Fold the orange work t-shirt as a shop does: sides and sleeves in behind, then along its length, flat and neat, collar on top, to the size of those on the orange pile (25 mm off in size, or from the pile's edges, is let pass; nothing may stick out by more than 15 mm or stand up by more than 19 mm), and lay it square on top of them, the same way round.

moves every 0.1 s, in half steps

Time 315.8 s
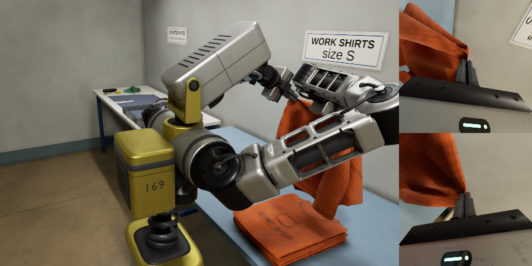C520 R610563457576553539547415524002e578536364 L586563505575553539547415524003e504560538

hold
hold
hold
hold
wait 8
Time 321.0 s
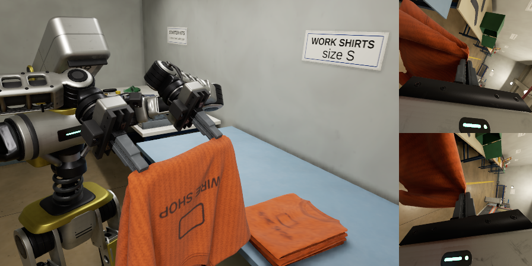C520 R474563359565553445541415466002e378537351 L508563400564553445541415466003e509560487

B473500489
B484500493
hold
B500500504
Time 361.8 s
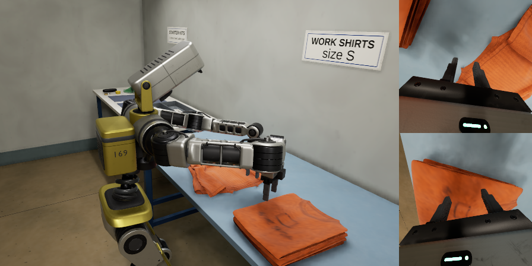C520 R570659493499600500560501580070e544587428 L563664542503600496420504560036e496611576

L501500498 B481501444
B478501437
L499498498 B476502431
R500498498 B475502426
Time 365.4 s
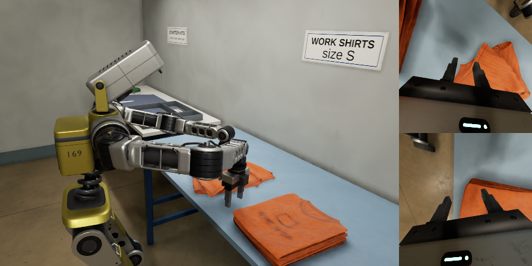C520 R535659488499600500562501578070e507587423 L529664537503600496421505562036e464612573

B500500584
B500500584
B500500585
B500500585
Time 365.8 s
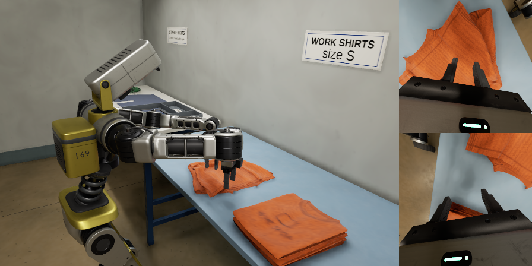C520 R533659521499600499540501592070e522587452 L515664567504600497408505540036e442612585

B500500584
B500500583
B500500582
B500500580
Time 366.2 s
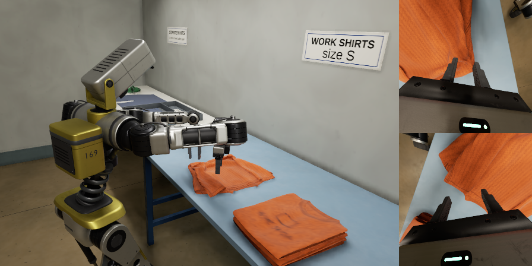C520 R522659553500600499515501599070e530587483 L493664593504600498401505515036e418612592

B500500578
B500500576
B500500573
B500500569
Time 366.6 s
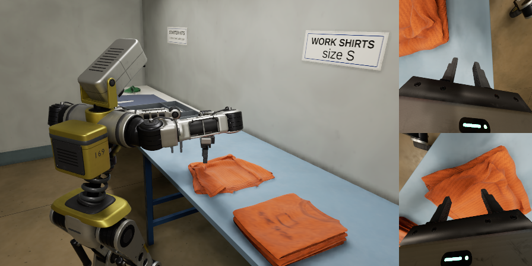C520 R506659579500600499492501600070e530587513 L468664611505600499400505492036e396612593

B500500566
B500500562
B500500558
B500500553
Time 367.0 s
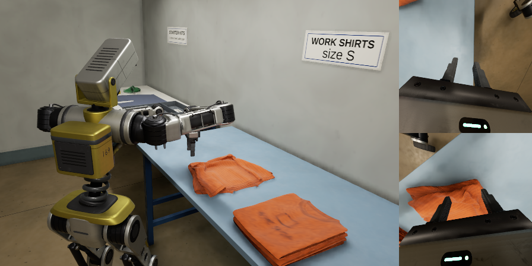C520 R488659597500600499473501596070e524587537 L445664621505600500404505473036e378612589

R502500499 B500500548
B500500544
L502500500 B500500539
B500500533
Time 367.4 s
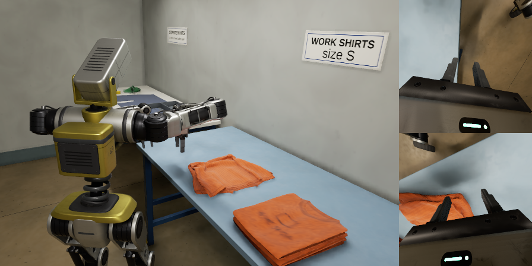C520 R474659607500600499460501592070e518587552 L428664625505600501409505460036e366612585

L502500500500502500500 B500500527
B500500521
B500500516
R502500500 L502500500 B500500510
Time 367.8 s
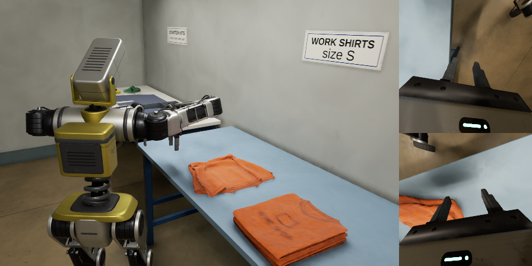C520 R466659612500600499454501589070e514587560 L419664627505600501411505454036e360612582

B500500505
B506500501
B518500500
B532500500
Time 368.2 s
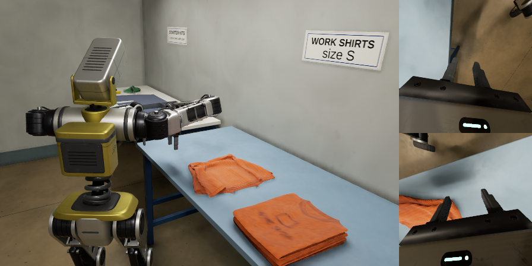C520 R466658615500600500453500588070e513587564 L419664629505600501411505454036e359612585

B544500500
B553500500
R500500500 B559500501
B561500501
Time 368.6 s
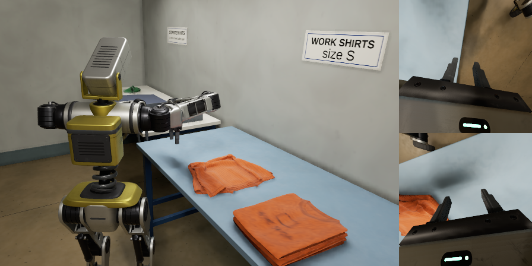C520 R466659637500600500453500588070e514587586 L419664652505600501412505454036e360612607

B560500501
B555500500
B547500500
B537500500
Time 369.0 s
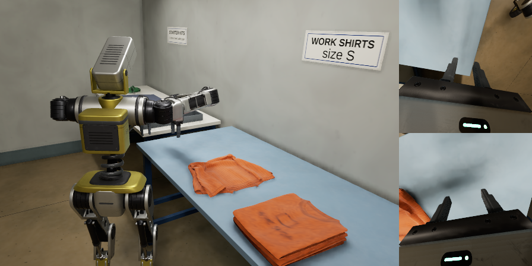C520 R466659662500600499453501588070e514587611 L419664677505600501412505453036e360612631

B525500501
B511500500
B502500497
B499500492
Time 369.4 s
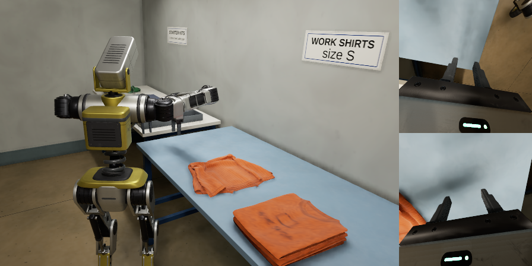C520 R466659669500600499453501588070e514587617 L419664683505600501412505454036e360612638

B501500485
B503500477
B504500470
R502500500 B505500464
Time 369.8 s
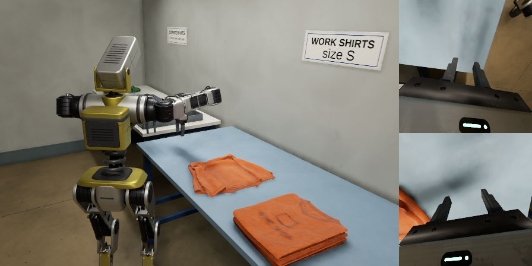C520 R474659665500600499459501591070e518587611 L427664683505600501409505460036e365612641

L502500500 B506500458
L502500500 B506500452
B507500446
R501500498 B507500441
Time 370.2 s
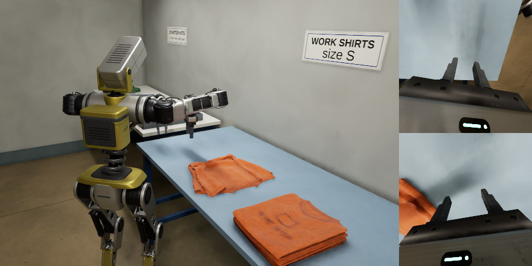C520 R489659657500600499473500596070e525587596 L446664681505600500404505473036e379612649

B507500436
L502500499 B508499432
B509499428
B509499425
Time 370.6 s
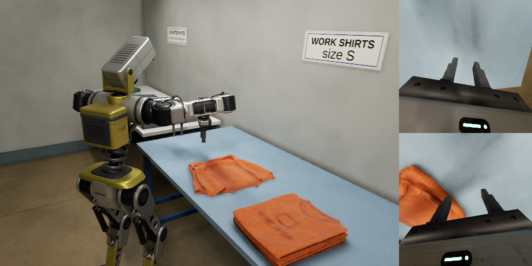C520 R509659640500600500493500600070e532587574 L472664673505600499400505493036e400611655

B509500422
B509500420
B510499418
B510499417
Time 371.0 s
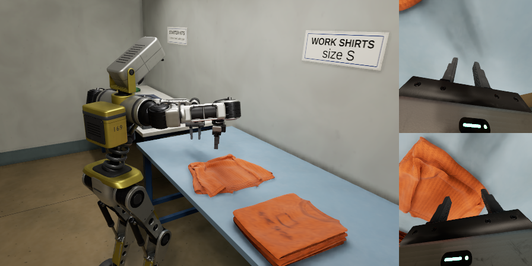C520 R528659616500600500518500598070e534587547 L500664657504600498402505518036e425611658

R501500499 B510499416
B510499417
B510499418
B509499419
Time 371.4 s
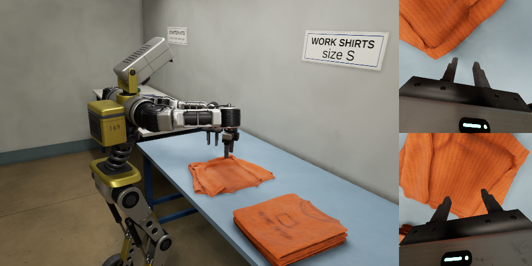C520 R541659587500600500542500591070e529587518 L524664634503600497409504542036e452611653

B509499420
B509500423
B509500426
R499500502 B508500430
